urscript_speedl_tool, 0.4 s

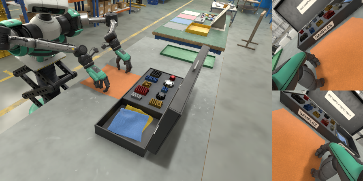R -149 573 773, 1 100 0, 89 -1 -45, 41, tips 15 19 124, 24 75 125, 6 75 125, -10 40 66, -22 39 59. L -39 573 987, 1 100 0, -89 1 45, 42, tips 15 -18 124, 23 -75 125, 6 -75 125, -10 -41 66, -22 -39 60. Base. Camera 588, 5 60 80, 100 -8 0

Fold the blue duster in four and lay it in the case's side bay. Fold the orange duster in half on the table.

speedl(in_tool([-0.001, 0.000, -0.002, 0.00, 0.00, 0.00]), a=5) # right
rq_move(170) # right
set_thumb([-0.001, 0.013, 0.002]) # right
set_index([0.000, -0.014, 0.000]) # right
set_middle([0.000, -0.015, -0.001]) # right
set_ring([0.000, 0.000, 0.000]) # right
set_little([0.000, 0.000, 0.000]) # right
speedl(in_tool([0.000, 0.000, 0.000, 0.00, 0.00, 0.00]), a=5) # left
rq_move(165) # left
set_thumb([0.000, -0.010, 0.000]) # left
set_index([0.001, 0.011, -0.001]) # left
set_middle([0.000, 0.013, -0.001]) # left
set_ring([0.000, 0.000, 0.000]) # left
set_little([0.000, 0.000, 0.000]) # left
set_base([0.000, 0.000, 0.000])
